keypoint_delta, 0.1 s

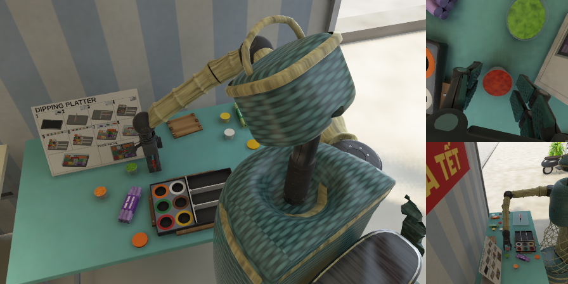R -284 1197 982, 1 100 0, -24 0 97, 59. Base. Camera 2039, -2 74 67, 100 3 0

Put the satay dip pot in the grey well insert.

R500500500496500515503500485 B500500500
